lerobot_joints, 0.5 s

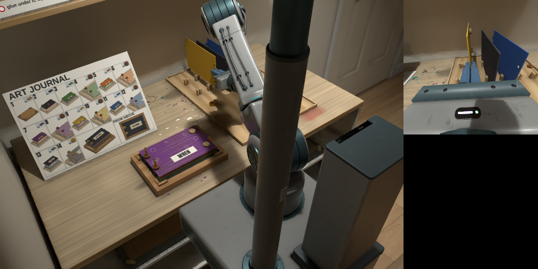R joints 12 56 -25 115 -29 -80 -156, 647 -239 119, 99 0 -16, 0 -100 0, 1. Torso joints 554. Base. Camera -352 448 863, 64 -39 -66, -56 -83 -5
{"j1.pos": 12.4, "j2.pos": 55.6, "j3.pos": -24.5, "j4.pos": 115.2, "j5.pos": -28.7, "j6.pos": -79.6, "j7.pos": -156.3, "grip.pos": 1, "t1.pos": 554.2, "forward.pos": 0.0, "left.pos": 0.0, "turn_left.pos": 0.0}

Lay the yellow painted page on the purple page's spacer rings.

{"j1.pos": 1.7, "j2.pos": 37.0, "j3.pos": -28.8, "j4.pos": 120.9, "j5.pos": -35.1, "j6.pos": -52.1, "j7.pos": -149.2, "grip.pos": 0, "t1.pos": 554.2, "forward.pos": 0.2, "left.pos": 0.0, "turn_left.pos": 0.0}
